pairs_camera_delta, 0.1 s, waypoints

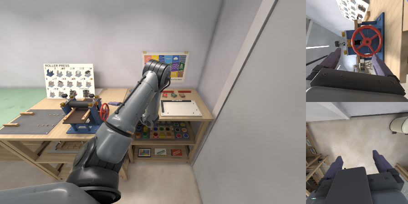R 298 503 -105, 0 80 59, 12 59 -80, 94. L -276 56 702, -95 -12 29, -1 93 38, 94. Base. Head 83 36. Camera 602, 0 -80 -59

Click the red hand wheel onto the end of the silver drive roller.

done
